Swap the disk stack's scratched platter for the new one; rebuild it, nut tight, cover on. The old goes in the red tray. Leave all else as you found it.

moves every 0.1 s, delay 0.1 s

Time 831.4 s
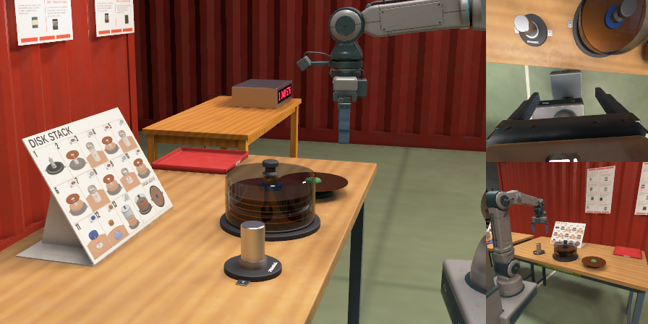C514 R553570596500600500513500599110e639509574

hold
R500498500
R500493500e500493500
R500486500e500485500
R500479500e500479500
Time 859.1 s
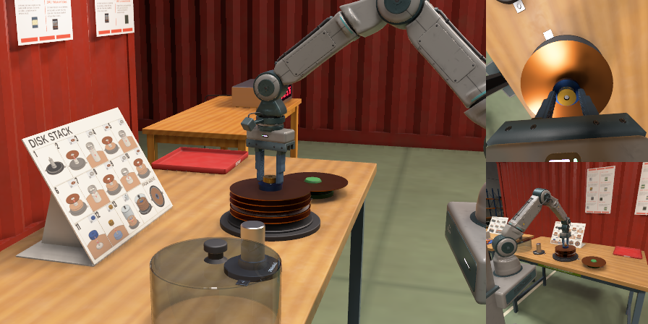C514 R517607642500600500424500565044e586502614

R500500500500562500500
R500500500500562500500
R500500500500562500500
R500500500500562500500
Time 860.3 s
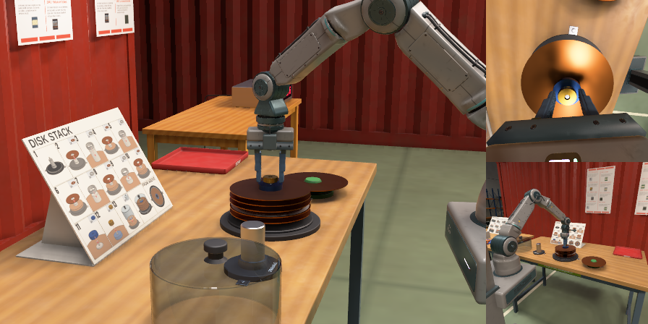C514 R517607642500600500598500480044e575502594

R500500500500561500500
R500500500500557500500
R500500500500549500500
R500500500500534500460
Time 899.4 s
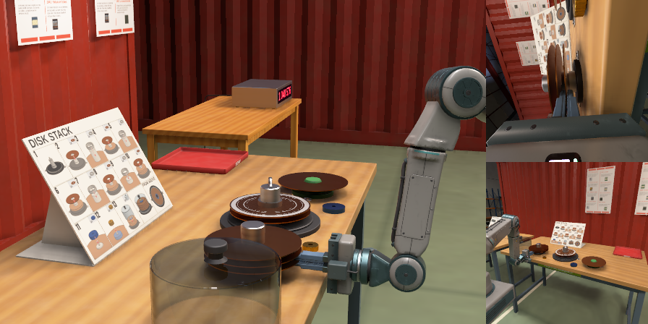C514 R522626565405500530500600500002e601542562

R500501500
hold
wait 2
R500499500500500500510
R500499500500500500505
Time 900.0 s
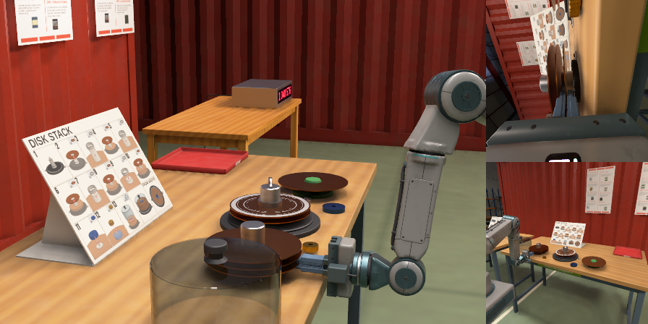C514 R522627565405499530500600500002e601544562

hold
hold
hold
hold
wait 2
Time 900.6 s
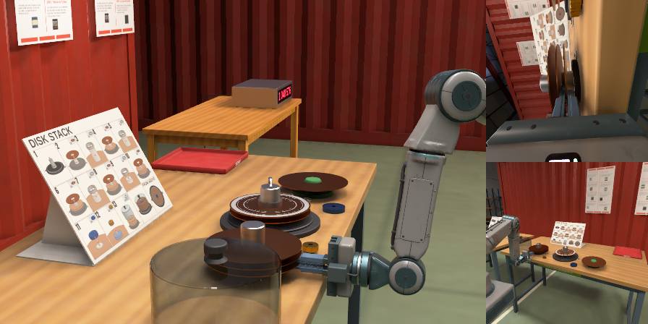C514 R522627565405499530500600500004e601544562

hold
R500501500
hold
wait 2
R514500496
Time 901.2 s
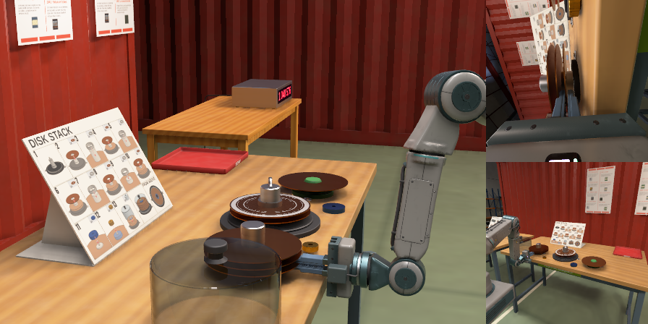C514 R522627565405499530499600500004e601544562

R528500492500500499500
R536497487501499498500
R532494485502497496500
R517487481505493491500
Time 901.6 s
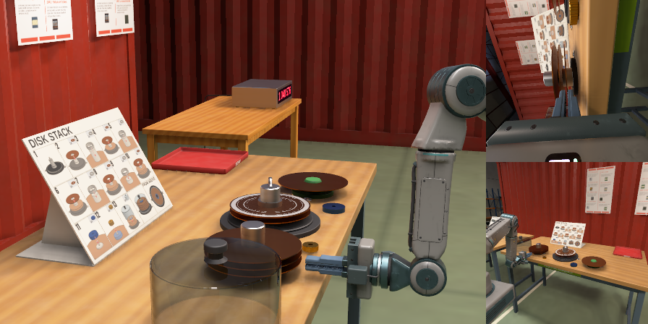C514 R533627561404501529502600501004e602541561

R500478477507488485500
R486469473510483478500
R480466470512480473540
R481466468514479472540
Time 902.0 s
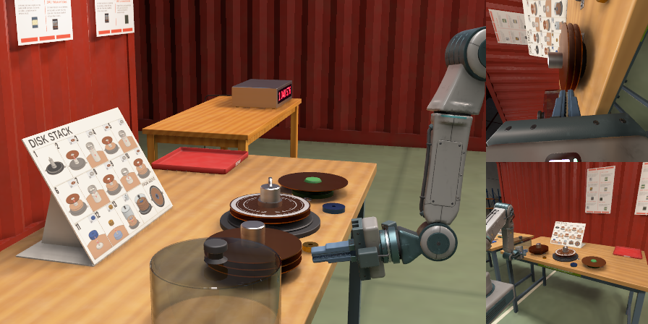C514 R531617551403523512524596515004e609524559

R486469467514478471540e540450496
R492476466513478470530e534462488
R499481464513479470500
R505487462513479470500
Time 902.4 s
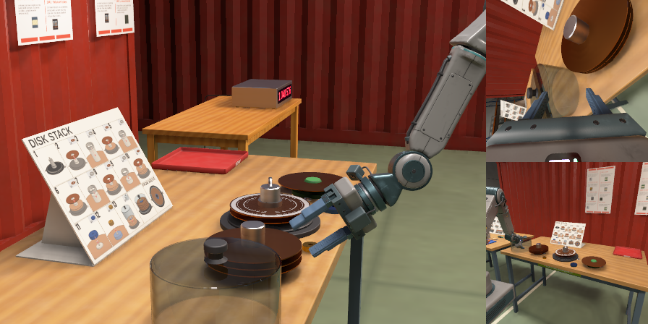C514 R526605537420559492551575543074e625503558

R510490460513478470500
R515493460513479470500
R519496461514480469500
R521499462515480469500
